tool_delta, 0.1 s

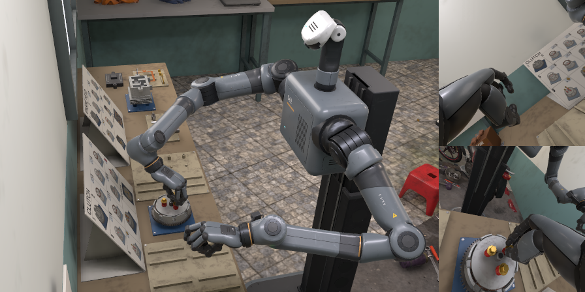R -106 1059 1261, 5 100 -2, 93 -5 -37, 4, tips 17 36 123, 24 55 125, 6 59 125, -13 40 63. L -34 956 936, -66 75 -4, 75 66 5, 13, tips 17 -26 108, 26 -67 110, 6 -44 75, -13 -40 67. Base. Camera 1154, 2 55 83, 100 -4 0

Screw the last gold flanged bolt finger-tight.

R501501501499497553496t501509497i500496498m500494497r500500499 L500500500500500500500t500500500i500500500m500500500r500500499 B500500500
